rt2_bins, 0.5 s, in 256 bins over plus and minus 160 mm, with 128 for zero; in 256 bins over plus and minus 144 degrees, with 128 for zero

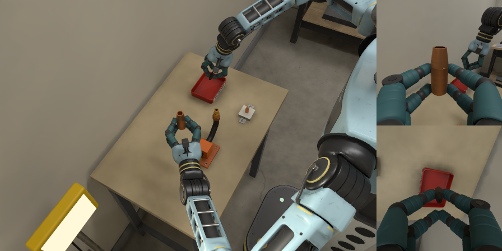R 550 -158 959, 29 3 -96, 93 23 29, 5, tips 19 -11 129, 19 11 130, -19 4 128, -19 -5 128. L 499 140 1048, 64 -77 0, -77 -64 0, 19, tips 18 18 130, 19 -17 130, -19 -18 130, -19 18 130. Base. Camera 162 584 1904, 31 -44 -84, -86 -50 -6

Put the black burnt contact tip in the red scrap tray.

0 145 101 93 128 124 128 255 128 127 129 128 128 128 128 128 128 128 128 129 128 128 128 128 128 128 245 128 128 128 128 128 128 128 128 128 128 128 128 128 128 128
